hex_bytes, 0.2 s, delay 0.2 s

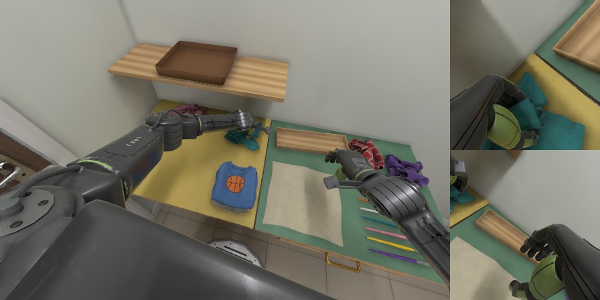R 341 486 267, 5 96 26, 17 -26 95, 48, tips 15 15 124, 21 78 126, 4 78 125, -13 79 122, -28 81 110. L 126 644 554, 3 100 6, -43 7 -90, 32, tips 15 -18 124, 21 -65 126, 4 -65 125, -13 -64 122, -28 -90 109. Base. Head 20 55. Camera 677, 0 82 58, 100 0 0

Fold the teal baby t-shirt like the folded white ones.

80080080080080080080A800800800800800800800800800800800800800800800800800800800800800BFB80080080080083580180082D80180082C800800800800800800800800800
